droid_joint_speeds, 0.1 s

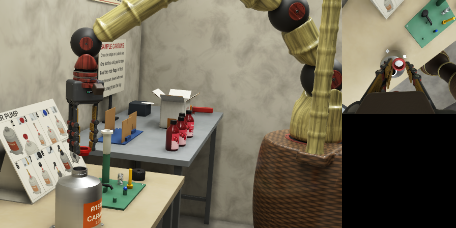R joints -47 36 20 71 0 54 64, 510 508 974, 0 0 -100, -29 -96 0, 40. Torso joints 255. Camera -393 1386 1297, 56 -81 -18, -81 -58 6

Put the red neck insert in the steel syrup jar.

[-0.23, 0.10, -0.03, -0.11, 0.00, 0.04, 0.23, 0.74, 0.000]
